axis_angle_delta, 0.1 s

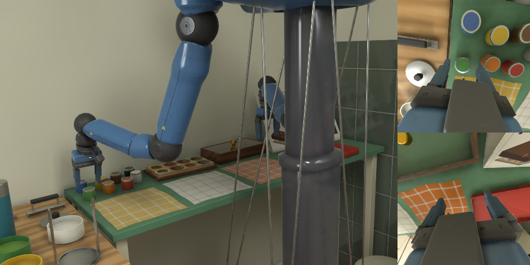R 472 -384 110, 1 0 -100, 0 -100 0, 94. L 529 426 69, 25 0 -97, -2 -100 -1, 63. Base. Camera -848 817 537, 82 -52 -22, -54 -84 -6

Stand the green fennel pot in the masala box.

right position: 0.0 0.0 0.0
left position: 0.0 0.0 -1.4; rotation: -0.18 -0.67 -0.72 0.7; gripper: 6.0
base: 0.0 0.0 0.0
